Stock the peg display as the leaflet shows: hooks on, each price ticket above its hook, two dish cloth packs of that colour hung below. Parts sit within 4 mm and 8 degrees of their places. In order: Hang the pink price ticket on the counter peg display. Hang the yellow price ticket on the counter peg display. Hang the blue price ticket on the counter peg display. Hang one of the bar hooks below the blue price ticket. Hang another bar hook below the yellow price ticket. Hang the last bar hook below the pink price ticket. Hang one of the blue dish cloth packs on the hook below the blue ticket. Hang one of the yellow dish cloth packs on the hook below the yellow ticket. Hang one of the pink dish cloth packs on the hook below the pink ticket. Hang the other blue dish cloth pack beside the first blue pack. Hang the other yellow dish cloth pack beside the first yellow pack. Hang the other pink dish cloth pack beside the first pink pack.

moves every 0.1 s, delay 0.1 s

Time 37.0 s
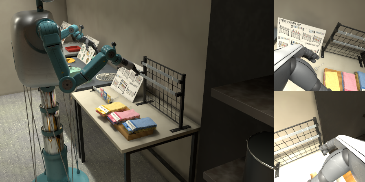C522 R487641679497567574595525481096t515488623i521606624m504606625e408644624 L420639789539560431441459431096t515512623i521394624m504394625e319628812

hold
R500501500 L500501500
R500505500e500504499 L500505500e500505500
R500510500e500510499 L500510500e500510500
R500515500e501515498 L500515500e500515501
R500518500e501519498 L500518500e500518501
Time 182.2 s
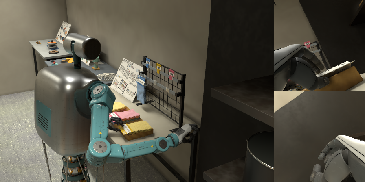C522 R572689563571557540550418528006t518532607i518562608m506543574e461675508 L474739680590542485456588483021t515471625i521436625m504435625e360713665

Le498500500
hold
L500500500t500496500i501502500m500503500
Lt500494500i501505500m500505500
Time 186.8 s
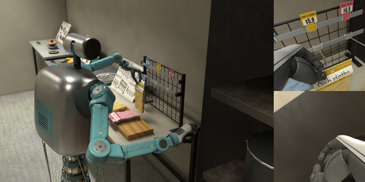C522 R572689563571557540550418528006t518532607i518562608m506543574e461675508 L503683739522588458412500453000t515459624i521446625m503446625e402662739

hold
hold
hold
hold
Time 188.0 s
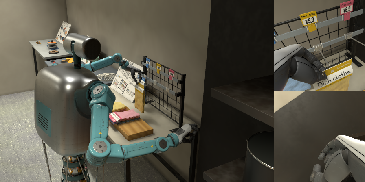C522 R572689563571557540550418528006t518532607i518562608m506543574e461675508 L503683739522588458412500453000t515459625i521446625m504446625e402662739

hold
hold
hold
hold
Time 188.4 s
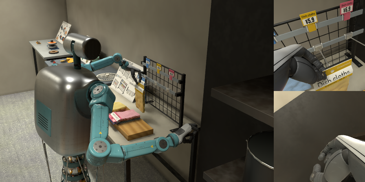C522 R572689563571557540550418528006t518532607i518562608m506543574e461675508 L503683739522588458412500453000t515459625i521446625m504446625e402662739

hold
hold
L505498502
L510496505499500500500
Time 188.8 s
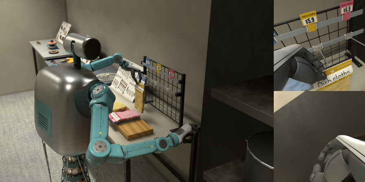C522 R572689563571557540550418528006t518532607i518562608m506543574e461675508 L503683739522588458412500453000t515459625i521446625m504446625e402662739

L511498505
L509500504
L507503503
L506505503
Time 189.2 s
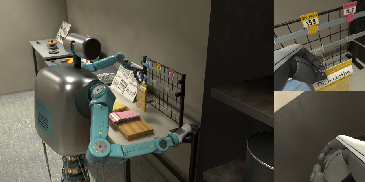C522 R572689563571557540550418528006t518532607i518562608m506543574e461675508 L508682741522588457412499453000t515459625i521446625m504446625e406661738

L505506503
L505505503
L507504503501500500500
L510503505502500500500
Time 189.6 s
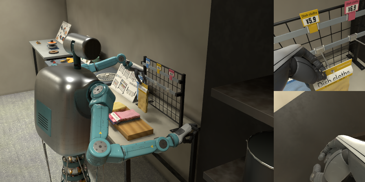C522 R572689563571557540550418528006t518532607i518562608m506543574e461675508 L510684743522588458412499453000t515459625i521446625m504446625e409662737

L513501506503500499500e512494497
L515500507504501498500
L516498508505501498500t501484493m501509495
L516500507505500499500
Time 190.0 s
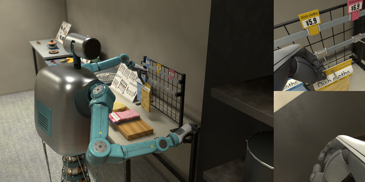C522 R572689563571557540550418528006t518532607i518562608m506543574e461675508 L515685745523589461411503454000t515459625i521446625m504446625e414660736

L517499507505500499500
L516499507504501499500
L514500507503500499500
L511501506502500499500
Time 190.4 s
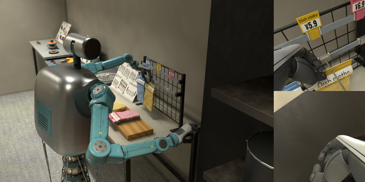C522 R572689563571557540550418528006t518532607i518562608m506543574e461675508 L522685749523591467411507455000t515459624i521446625m504446625e421657733

hold
L502500501
hold
L500500500
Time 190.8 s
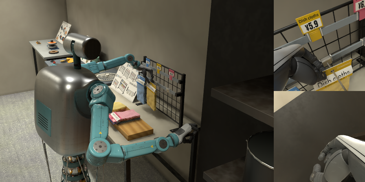C522 R572689563571557540550418528006t518532607i518562608m506543574e461675508 L524685750524592468411508455000t515459624i521446625m504446625e424656731

hold
hold
hold
hold
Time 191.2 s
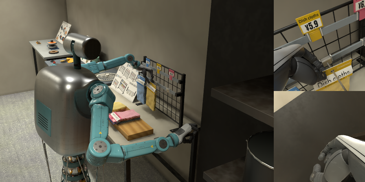C522 R572689563571557540550418528006t518532607i518562608m506543574e461675508 L524685750524592468411508455000t515459624i521446625m504446625e424656731

L499501500
hold
L500500500
hold
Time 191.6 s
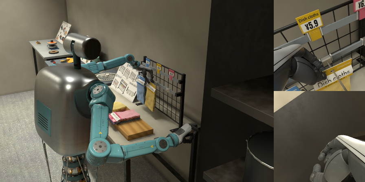C522 R572689563571557540550418528006t518532607i518562608m506543574e461675508 L524685750524592468411508455000t515459624i521446625m504446625e424657731

hold
hold
hold
hold
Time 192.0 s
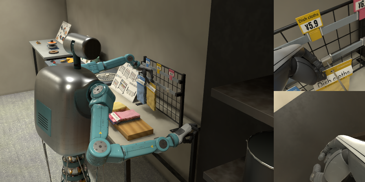C522 R572689563571557540550418528006t518532607i518562608m506543574e461675508 L524685750524592468411508455000t515459624i521446625m504446625e424656731

hold
hold
hold
hold
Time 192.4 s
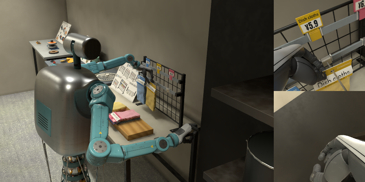C522 R572689563571557540550418528006t518532607i518562608m506543574e461675508 L524685750524592468411508455000t515459624i521446625m504446625e424656731

hold
hold
hold
hold
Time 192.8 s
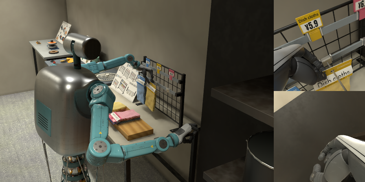C522 R572689563571557540550418528006t518532607i518562608m506543574e461675508 L524685750524592468411508455000t515459624i521446625m504446625e424656731

hold
hold
hold
hold
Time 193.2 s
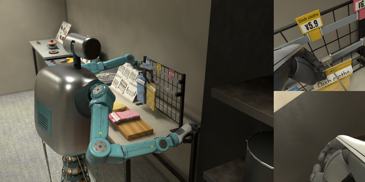C522 R572689563571557540550418528006t518532607i518562608m506543574e461675508 L524685750524592468411508455000t515459624i521446625m504446625e424656731

hold
hold
Lt501488496i499509496m500506496
Lt500496499i500503499m500502499
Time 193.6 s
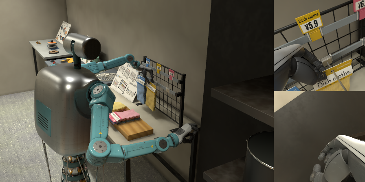C522 R572689563571557540550418528006t518532607i518562608m506543574e461675508 L524685750524592468411508455000t515459624i521446625m504446625e424656731

Lt500501500i500499500m500499500
Lt500501500i500498500m500499500
L500501500t500502500i500498500m500498500
Lt500502500i500498500m500498500
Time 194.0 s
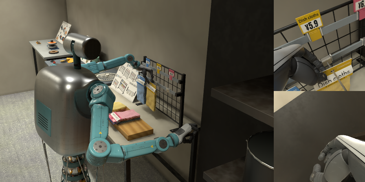C522 R572689563571557540550418528006t518532607i518562608m506543574e461675508 L524685750524592468411508455002t515461625i521445625m504445625e424656731

Lt500506499i500495500m500495500
Lt500505500
hold
Lm500497501
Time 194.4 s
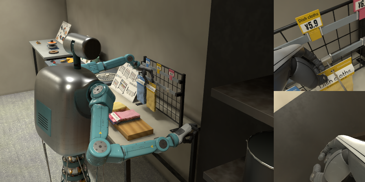C522 R572689563571557540550418528006t518532607i518562608m506543574e461675508 L524685750524592468411508455010t514466624i521440625m504442624e424657731

Lt501501500m500497501
Lm500496502
hold
Lm500496502
Lm500496501
Lm500496501
L501494500m500495501
L501482500
L492474496t500505500i500494500m500490501
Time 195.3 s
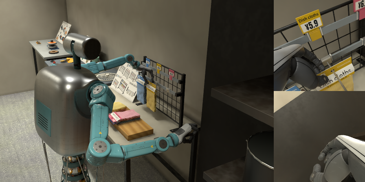C522 R572689563571557540550418528006t518532607i518562608m506543574e461675508 L524685750524592468411508455013t515467624i521439625m504439625e424656731

L476475488t500511500i500489500m500490499
L463480483501500499500t500513500i500487500m500490499
L457485481503500496500m500494499e449507521
L458494484505499492500
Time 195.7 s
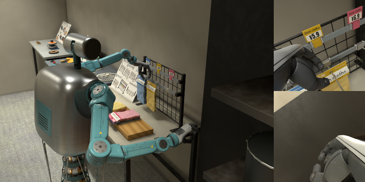C522 R572689563571557541550418528006t518532607i518562608m506543574e461675508 L516675746525592469411509455032t515476624i521430625m504428625e415656737

L463506488508499489500
L465518488509500487500
L462527485509500487500
L460532482509499488500
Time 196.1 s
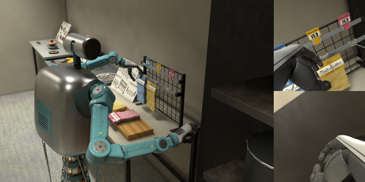C522 R572689563571557541550418528006t518532607i518562608m506543574e461675508 L500676740539590480415527456040t515481624i522426625m504425625e391662741

L460534480508500489500
L462535479506500490500
L463536479506500492500
L464536478506500493500
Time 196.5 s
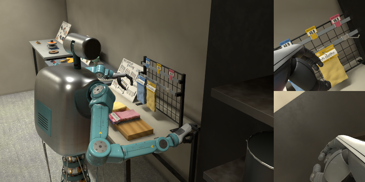C522 R572689563571557541550418528006t518532607i518562608m506543574e461675508 L484690733554584491421546459040t515481624i522426625m504425625e367670737

L465536478505500494500
L465536479504500494500
L466536480504499494500
L466536479505499494500
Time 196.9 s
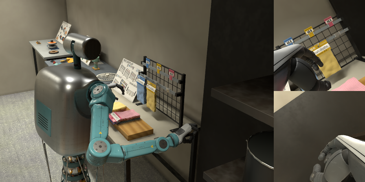C522 R572689563571557541550418528006t518532607i518562608m506543574e461675508 L470704724562578497427557463040t515481624i522426625m504425625e350677727

L466537478505499495500
L465539478504499495500
L466539479504499495500
L472539482504500496500
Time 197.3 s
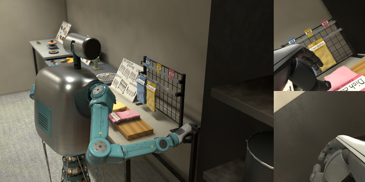C522 R572689563571557541550418528006t518532607i518562608m506543574e461675508 L456718715569572503433566466040t515481624i522426625m504425625e335689702

L488537491
L501530498501500499500
L505516501
hold
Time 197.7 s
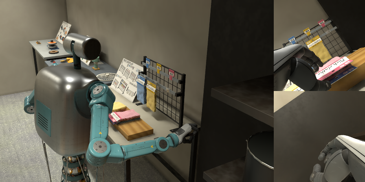C522 R572689563571557540550418528006t518532607i518562608m506543574e461675508 L450733711572569506436570469040t515481624i522426625m504425625e335698677

hold
hold
L505498504499500501500
L511497507
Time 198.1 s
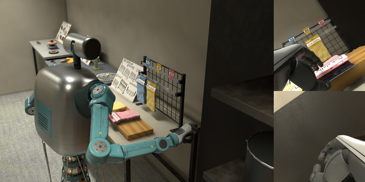C522 R572689563571557540550418528006t518532607i518562608m506543574e461675508 L450734711572569506436570469040t515481624i522426625m504425625e336699677

L512497507499500501500
L509499505
L507499503
L505500502501500499500t500496500i500503500m500502500
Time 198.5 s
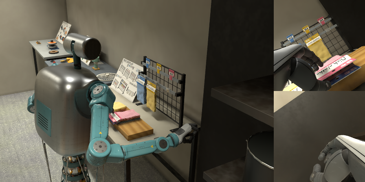C522 R572689563571557540550418528006t518532607i518562608m506543574e461675508 L454734713571570505435569468040t515481624i522426625m504425625e338699684

L502499501504500494500t500490500i500508500m500508500
L498499499506500488500t500487500i500512500m500512500e517519448
L496499497507500485500i500510500m500511500
L495498497507500484500t500496499i499503499m500501500
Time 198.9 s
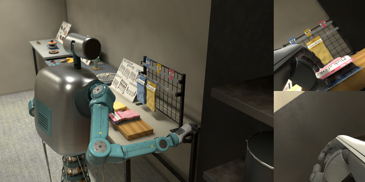C522 R572689563571557540550418528006t518532607i518562608m506543574e461675508 L455733714577563508441575472026t515473625i522432625m504432625e342704675

L496498498507500484500t501490497i499506498m500502499
L497498499507500485500t502483495i499510497m500504498e519508483
L498498499505500491500t502483495i500511497m500506498
Lt501489496
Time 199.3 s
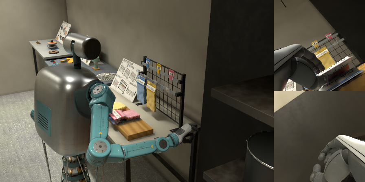C522 R572689563571557540550418528006t518532607i518562608m506543574e461675508 L454731713589543514460589480008t516462622i521441624m504437624e352709660

L500500500500500499500t500494498i500506498m500503500
hold
Lt500494498i499507498m500503499
Lt501492498i499508498m500503499
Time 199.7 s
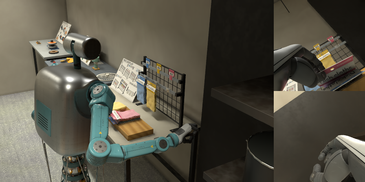C522 R572689563571557540550418528006t518532607i518562608m506543574e461675508 L454731713591540515463591482000t516457621i521444623m504441624e353709659

Lt501492497
Lt501491497i500508497m500503499
Lt501490496i500509496m500503499
hold
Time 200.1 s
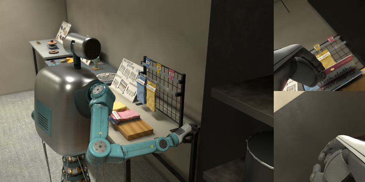C522 R572689563571557540550418528006t518532607i518562608m506543574e461675508 L454731713591540515463591482000t516457622i520444624m504442624e353709660

hold
hold
L504490502497500507500
L509479505493500514500
L512471506492500517500
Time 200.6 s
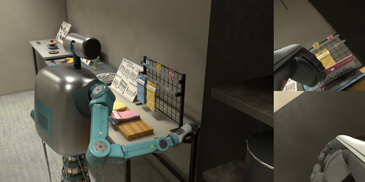C522 R572689563571557540550418528006t518532607i518562608m506543574e461675508 L455729714588546513457588479000t516457622i521445624m504442624e351709661

L514467507492500516500
L517463508493500515500
L519461509493500514500e501452605
L521461511493499515500e519452591
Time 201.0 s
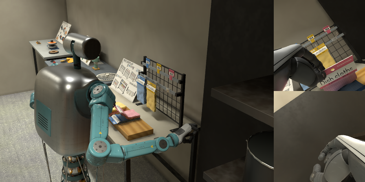C522 R572689563571557540550418528006t518532607i518562608m506543574e461675508 L461715716575566506438573470000t516457622i521445624m504442624e339697693

L523461513493499516500e531458572
L525461515493500516500e538469553
L528463515493500516500e545484537
L531464514492500516500e554494528
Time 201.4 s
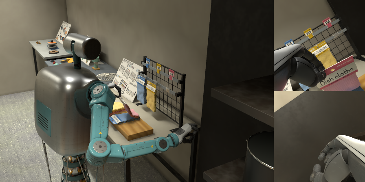C522 R572689563571557540550418528006t518532607i518562608m506543574e461675508 L471699722558582500424554462000t516457622i521445624m504442624e350680724

L534464514492501516500e562493524
L537467509492501516500
L540472497492500515500
L541479483493499513500
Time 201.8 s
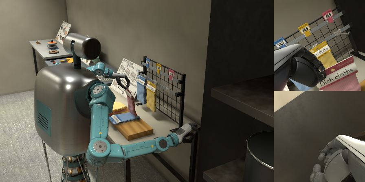C522 R572689563571557540550418528006t518532607i518562608m506543574e461675508 L484686726537592489414529458000t516457622i521444624m504442624e375677735

L541486472495499511500
L541491467496499509500
L541493465496499509500
L541494466496498508500
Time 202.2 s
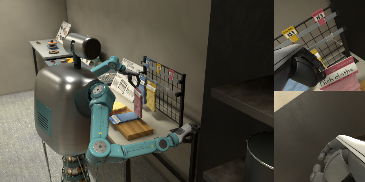C522 R572689563571557540550418528006t518532607i518562608m506543574e461675508 L501681714522596482411512455000t516457622i521444624m504442624e405674734

L541495469496498507500
L537498480497499506500
L532502495
L523504505
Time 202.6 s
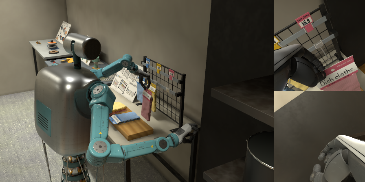C522 R572689563571557540550418528006t518532607i518562608m506543574e461675508 L517680703512597477411500454000t516457622i521444624m504442624e427668725

L511503506
hold
hold
L500500500
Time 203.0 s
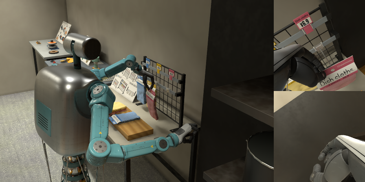C522 R572689563571557540550418528006t518532607i518562608m506543574e461675508 L522681705512597477411500454000t516457622i521444624m504442624e431667722

hold
hold
hold
hold
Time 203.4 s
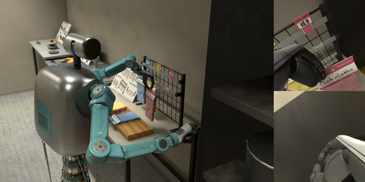C522 R572689563571557540550418528006t518532607i518562608m506543574e461675508 L522681705512597477412500453000t516457622i521444624m504442624e431667722

hold
hold
hold
hold
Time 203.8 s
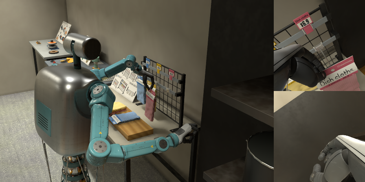C522 R572689563571557540550418528006t518532607i518562608m506543574e461675508 L522681705512597477411500453000t516457622i521444624m504442624e431667722

Lt501491497i499509497m501503499
hold
hold
Li500510496m500504499
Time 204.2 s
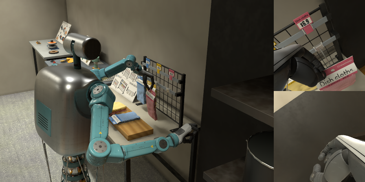C522 R572689563571557540550418528006t518532607i518562608m506543574e461675508 L522681705512597477411500453000t516457622i520444624m505442624e431667722

hold
hold
hold
hold
